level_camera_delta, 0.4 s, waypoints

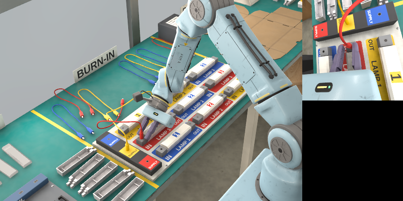R -64 905 1015, -51 58 -63, -76 3 65, 21. Base. Camera 1750, -2 61 79, 100 4 0

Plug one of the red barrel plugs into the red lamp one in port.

R508442530509494496500
